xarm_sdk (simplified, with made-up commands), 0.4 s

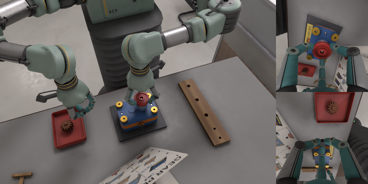R 450 -256 169, 0 0 -100, -86 50 0, 12, tips 0 -13 146, 12 7 146, -13 8 146. L 449 -43 141, 0 0 -100, 67 74 0, 48, tips 0 32 146, 28 -16 146, -28 -15 146. Base. Camera 864 -162 763, -57 15 -80, 31 95 -5
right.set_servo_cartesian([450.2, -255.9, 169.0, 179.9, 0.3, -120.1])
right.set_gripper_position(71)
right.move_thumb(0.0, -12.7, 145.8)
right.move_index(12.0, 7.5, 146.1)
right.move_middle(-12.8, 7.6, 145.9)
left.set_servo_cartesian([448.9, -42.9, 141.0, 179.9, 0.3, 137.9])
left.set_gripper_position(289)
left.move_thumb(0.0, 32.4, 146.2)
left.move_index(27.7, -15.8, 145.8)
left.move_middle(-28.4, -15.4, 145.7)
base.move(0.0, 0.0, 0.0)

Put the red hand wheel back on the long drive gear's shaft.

right.set_servo_cartesian([450.2, -256.1, 169.0, 180.0, 0.2, -120.2])
right.set_gripper_position(0)
right.move_thumb(0.0, 0.4, 138.8)
right.move_index(-8.6, -2.6, 133.1)
right.move_middle(7.1, -3.0, 132.9)
left.set_servo_cartesian([450.7, -44.4, 140.3, 179.9, 0.2, 139.2])
left.set_gripper_position(202)
left.move_thumb(0.0, 17.0, 140.9)
left.move_index(9.7, -4.7, 138.8)
left.move_middle(-9.2, -4.8, 138.1)
base.move(-0.1, 0.0, 0.0)
